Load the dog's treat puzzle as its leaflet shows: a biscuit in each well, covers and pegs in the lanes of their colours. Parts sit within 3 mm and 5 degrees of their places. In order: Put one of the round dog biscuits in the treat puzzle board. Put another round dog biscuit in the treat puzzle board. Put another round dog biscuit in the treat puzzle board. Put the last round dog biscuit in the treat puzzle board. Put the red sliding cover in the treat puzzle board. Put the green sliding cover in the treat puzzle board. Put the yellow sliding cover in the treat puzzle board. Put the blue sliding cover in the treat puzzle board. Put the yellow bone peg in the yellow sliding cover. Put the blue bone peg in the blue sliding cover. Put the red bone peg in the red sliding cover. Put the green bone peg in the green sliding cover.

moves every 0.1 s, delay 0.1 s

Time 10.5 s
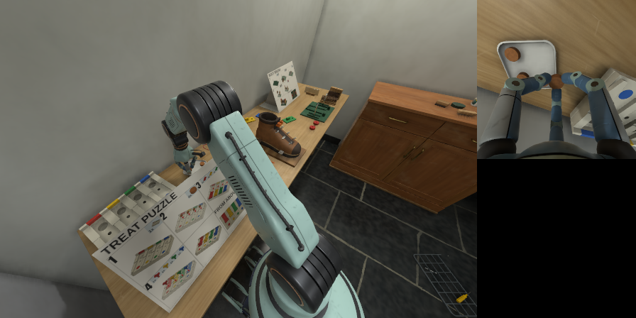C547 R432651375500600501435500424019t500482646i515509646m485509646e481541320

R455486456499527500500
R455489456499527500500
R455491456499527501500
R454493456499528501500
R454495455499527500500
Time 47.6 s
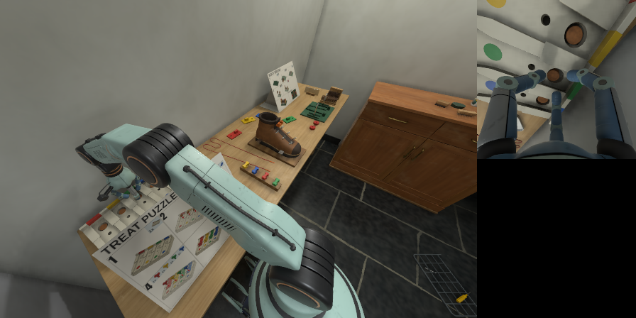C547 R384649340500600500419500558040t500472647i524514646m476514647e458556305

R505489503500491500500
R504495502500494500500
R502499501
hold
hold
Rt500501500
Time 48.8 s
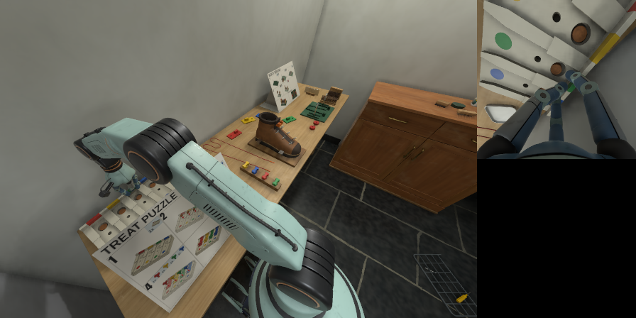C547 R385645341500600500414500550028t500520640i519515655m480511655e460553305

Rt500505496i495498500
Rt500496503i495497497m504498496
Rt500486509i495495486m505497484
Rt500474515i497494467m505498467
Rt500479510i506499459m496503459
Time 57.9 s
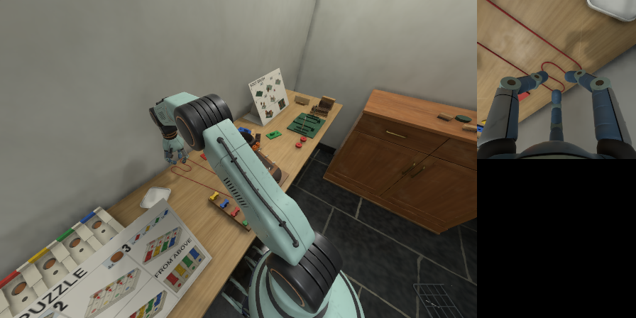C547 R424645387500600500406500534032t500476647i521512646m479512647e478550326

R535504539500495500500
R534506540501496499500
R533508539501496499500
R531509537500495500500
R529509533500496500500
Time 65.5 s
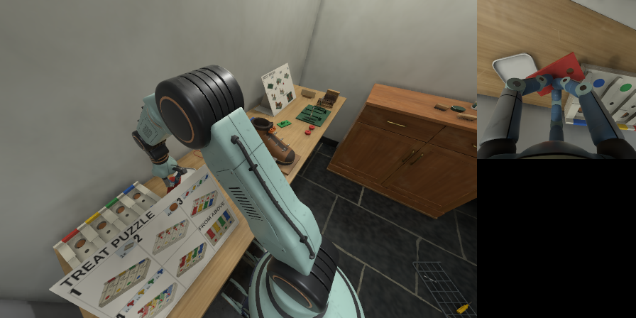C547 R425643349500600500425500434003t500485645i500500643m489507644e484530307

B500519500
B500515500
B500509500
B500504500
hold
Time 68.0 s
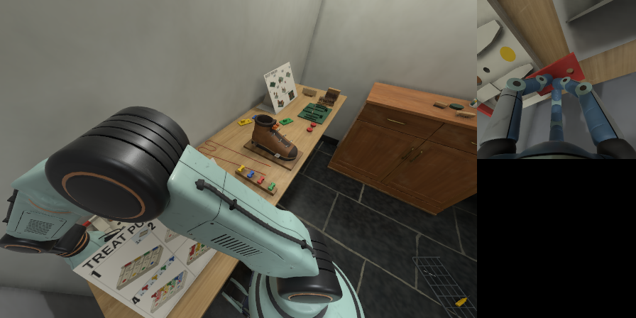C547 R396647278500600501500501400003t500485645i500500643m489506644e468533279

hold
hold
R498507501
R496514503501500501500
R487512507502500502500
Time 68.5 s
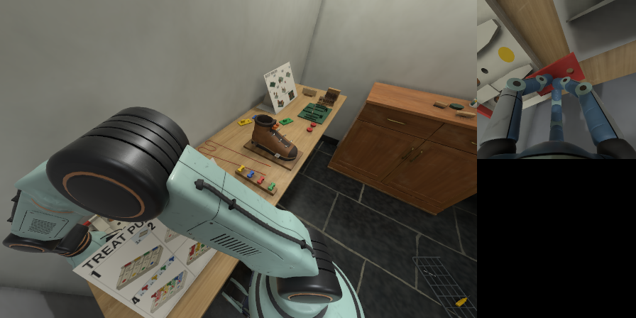C547 R396649279500600500500500400003t500485645i500500643m489506644e467534279

R479504512
R473501516
R471501518
R471501518
R470500517
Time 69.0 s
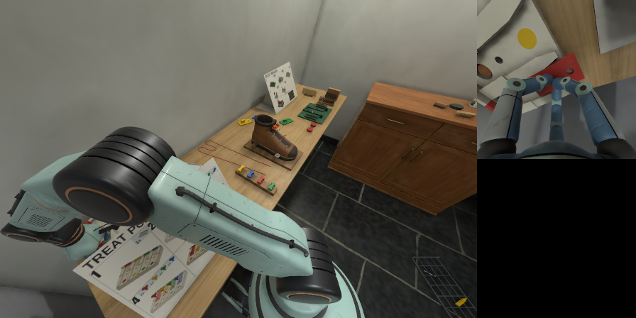C547 R383651286498600501500501400003t500485645i500500643m489507644e460542281

R470500517
R471500517
R472500516
R476500514
R481500511
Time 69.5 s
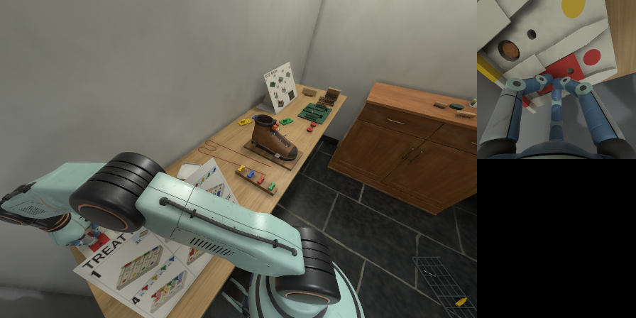C547 R367651295499600501500501400003t500485645i500500643m489506644e451557284

R487500508
R494500504
hold
Ri490494493m512487491
hold
Rt500509495i492495495m510491493
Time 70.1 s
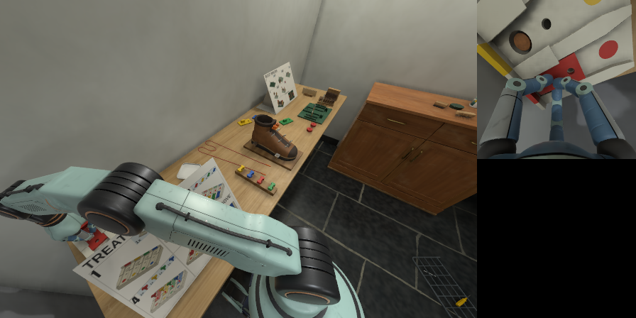C547 R363651298498600501500501400003t500485645i501501644m489507644e447564285

Rt500503498i497498498m503497498
R499499500t500499500i501501500m499501500
Rt500497500i503502500m497501500
Rt500495500i504502500m496502500
Rt500490501i518510501m490504501
R500500500i521511501
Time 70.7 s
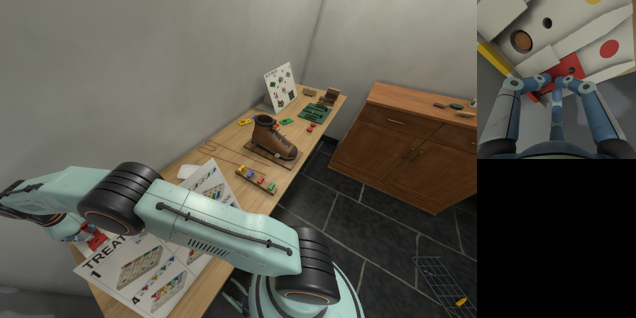C547 R363651298498600501500501400012t500481645i505503644m486509645e447564285

Rt500497502i515508502m495502502
R501495500t500501501i506504502
R501486500
R505480504i499500500
R513480510500501500500
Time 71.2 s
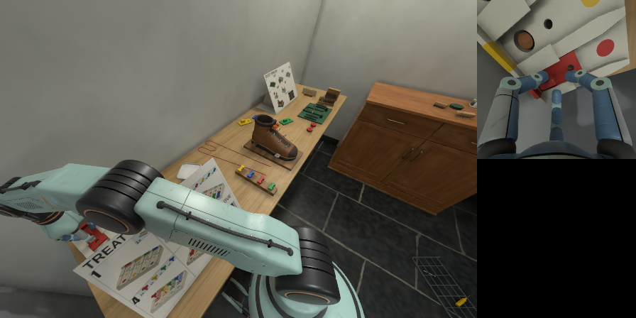C547 R363647298498600502500502400032t500476647i521513647m480512647e448562285

R523482519500503500500
R534484528500506500500
R542486534499508499500
R544487536499508499500
R545488537500509499500m499500500
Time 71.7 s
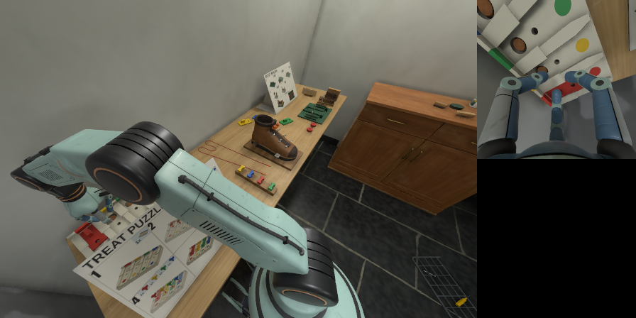C547 R379638312498600501490501400031t500476647i520512646m480512647e459546291

R546488537500509499500
R546489537500509499500
R546491538500509499500
R546492538500509499500
R545492538499509499500
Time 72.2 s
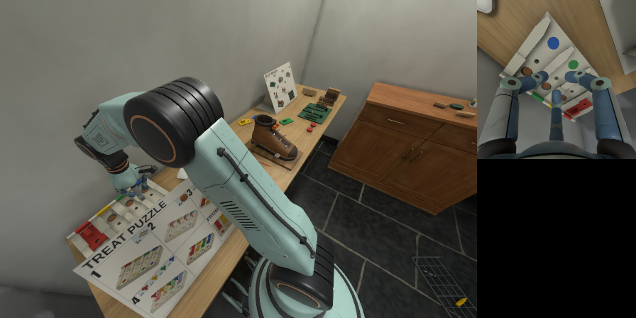C547 R404632333498600501474500404032t500476647i520512646m479512647e475532298

R545493537499509498500
R546495538500509498500
R546496537500508499500
R545497537500508499500
R543498536500508499500
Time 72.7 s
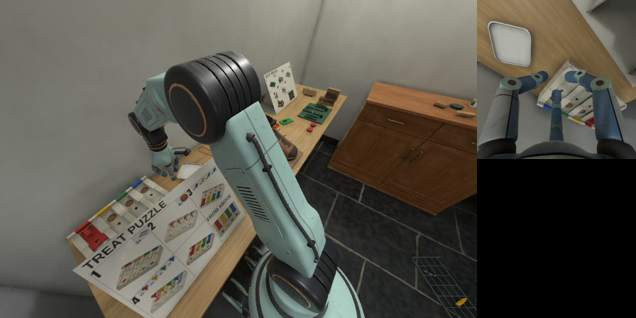C547 R429629353499600500458499409032t500476647i520512646m479512647e488525303

R539499532500506499500
R532499526501504499500
R522500518
R513500511
R506500505
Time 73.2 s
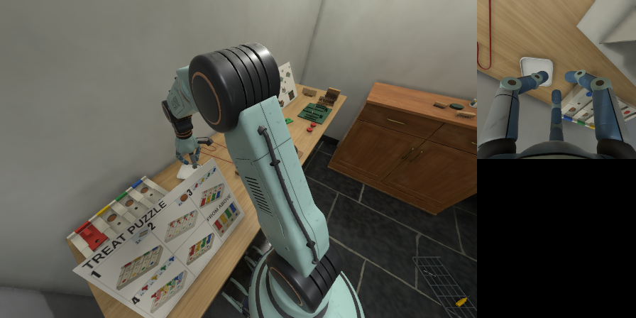C547 R446629368500600500451500413032t500476647i520512646m479512647e495524307

R501500501
hold
hold
B500499500
B500497500
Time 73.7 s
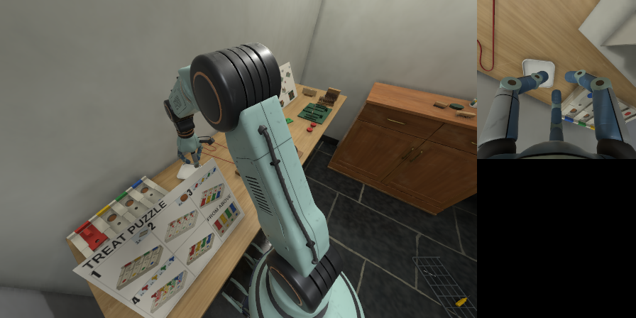C547 R447629368500600500451500413032t500476647i520512646m479512647e495524308

B500493500
B500489500
B500486500
B500482500
B501479500
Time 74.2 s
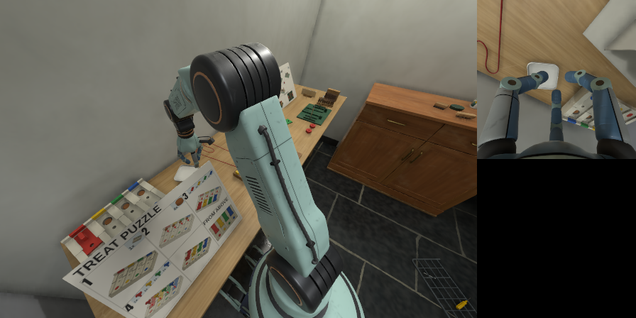C547 R447629368500600500451500413032t500476647i520512646m479512647e495524307

B501476500
B500473501
B500471501
B500469500
B501466500
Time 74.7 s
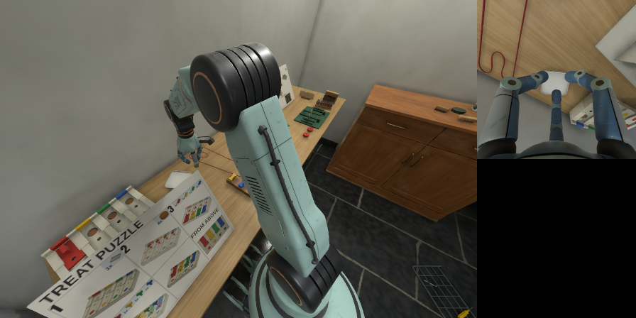C547 R447629368500600500451500413032t500476647i520512646m479512647e494524306

B501464500
B501463500
B500463501
B500462501
B500462500
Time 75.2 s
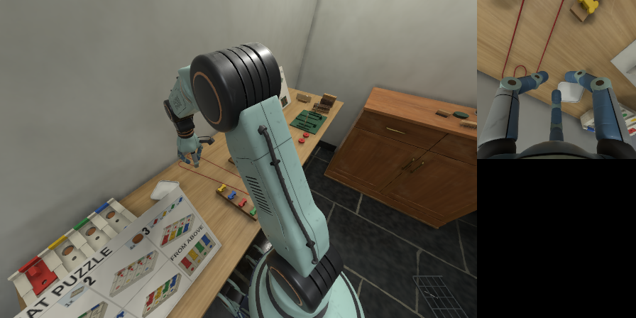C547 R447629368500600500451500413032t500476647i520512646m479512647e494524306

B501462500
B501462500
B501463500
B500465501
B500467501
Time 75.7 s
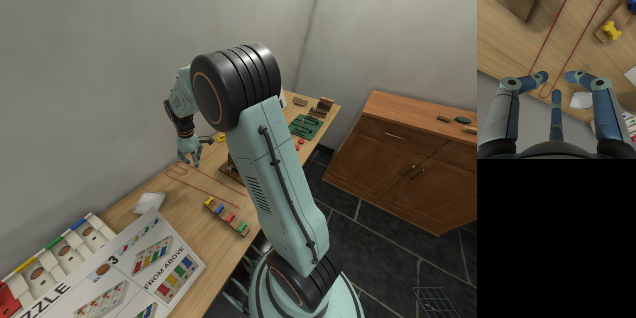C547 R447629368500600500451500413032t500476647i520512646m479512647e494524306

B500468500
B501470500
B501473500
B500476500
B500478500
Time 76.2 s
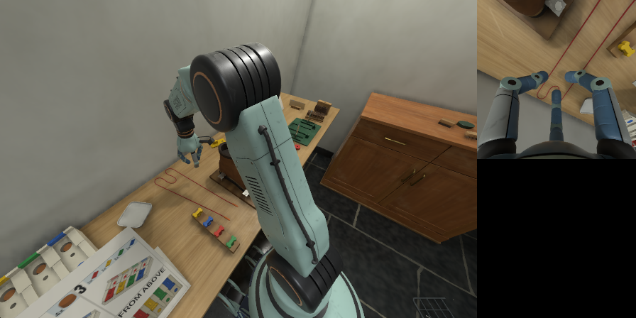C547 R447629368500600500451500413032t500476647i520512646m479512647e494524306

B500481501
B500485501
B500489500
B500493500
hold
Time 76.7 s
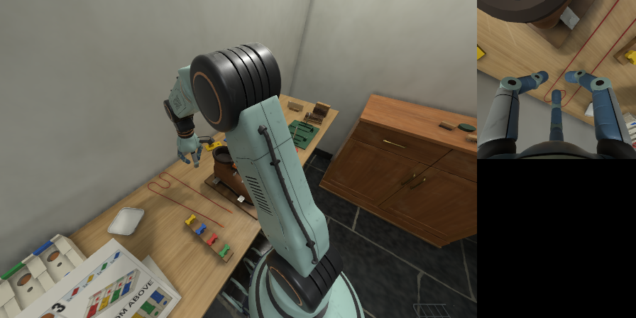C547 R447629368500600500451500413032t500476647i520512646m479512647e495524307

hold
hold
hold
hold
R502497510
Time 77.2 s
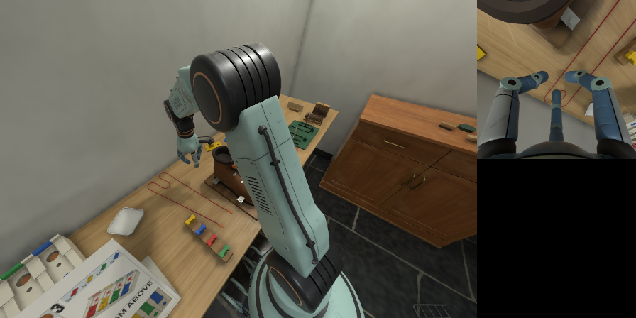C547 R447629368500600500451500413032t500476647i520512646m479512647e495524308

R504493521500501500500
R508489534500503500500
R513487544500505500500
R521489549500506500500
R528492551500507500500
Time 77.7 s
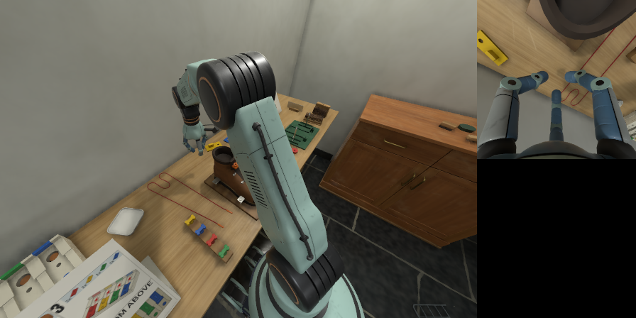C547 R452624385500600500446500416032t500476647i520512646m479512647e495528314

R535496550501508500500
R539500546501508500500
R543504542501508500500
R546507538500508500500
R548511535500508500500
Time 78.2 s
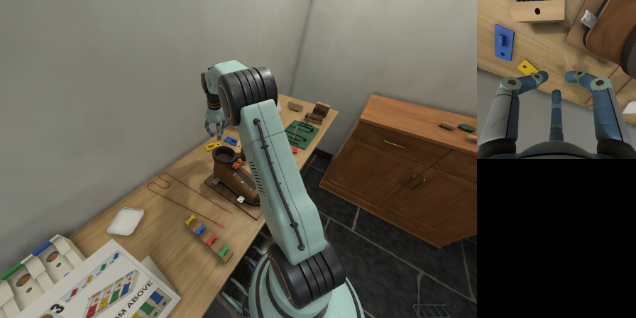C547 R472623410500600500434499425032t500476647i520512646m479512647e500537329

R550514532501508499500
R551516528501507499500
R551517525501508500500
R552520523501508500500
R552522522500508499500
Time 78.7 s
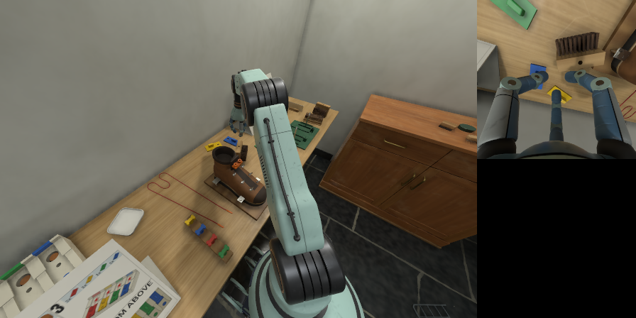C547 R500632427499600500424499435032t500476647i520512646m479512647e511546342

R552524520500508499500
R549526518501507500500
R544527515501505500500
R537526512500504500500
R525522508
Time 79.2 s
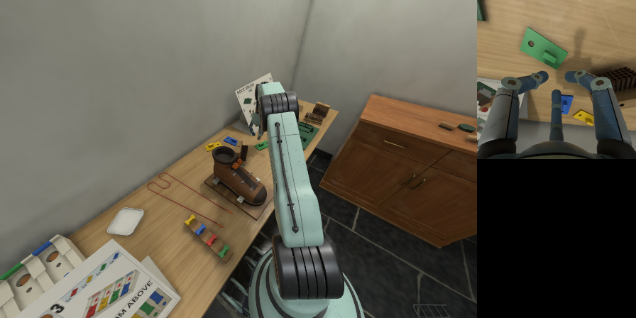C547 R526646437499600499416499445032t500476647i520512646m479512647e523558352

R514516505501501499500
R506508503
R502502501
hold
R500500500
R500502500t500503500i498498501m503498500
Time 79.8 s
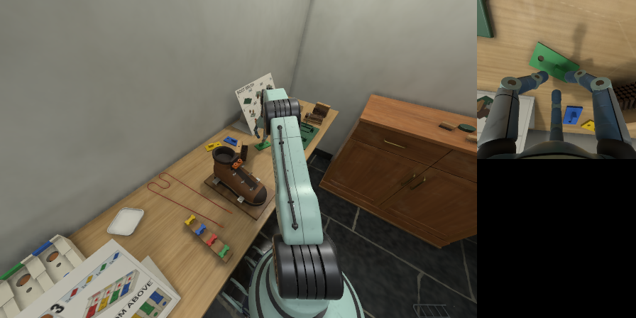C547 R532651439500600500415500447032t500476647i520512646m479512647e527564355

R501511498t500505499i496497499m506497498
R503520497t500502500i498498500m503499500
R503522498
R501518499
R500510500
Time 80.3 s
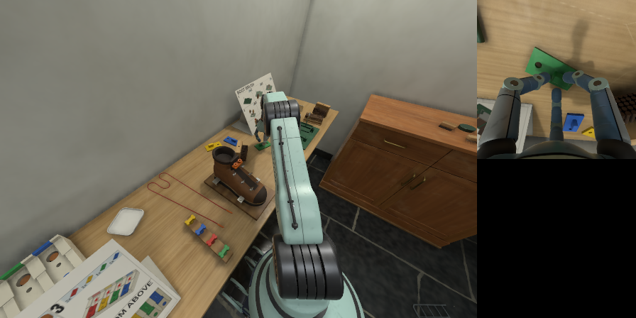C547 R533658438500600500415500447025t500479647i518510646m482510646e528566355

R500503500
hold
hold
Rt500505500i496498500m504497500
hold
Rt500505500m505497500
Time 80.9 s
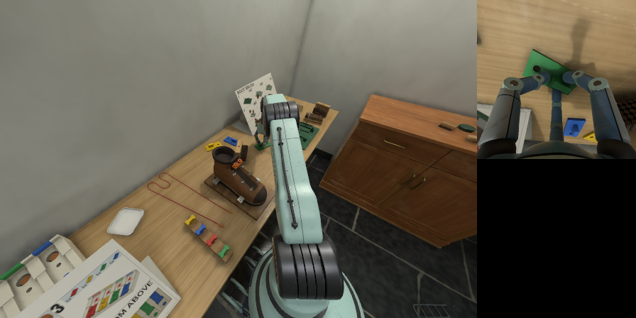C547 R533661438500600500415500447025t500480647i518510646m482510647e528567356

Rt500505500i496498500m505497500
Rt500504500i496498500
Rt500502500i499500500m501499499
Rt500505497i493496496m508495495
Rt500510494i487493492m515492491
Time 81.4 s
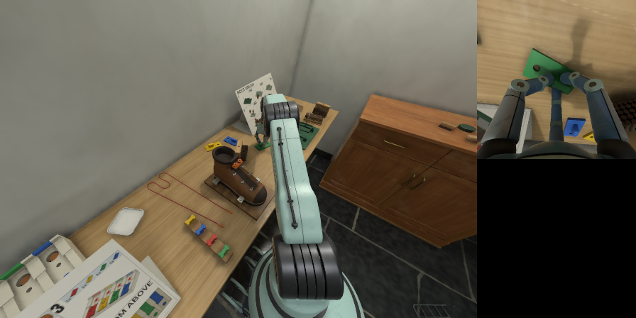C547 R533661438500600500415500447014t500486647i514508647m486508647e528567356

Rt500512493i484491490m517491490
Rt500512493i483491490m518491489
Rt500512494i483491490m518490489
Rt500512494
hold
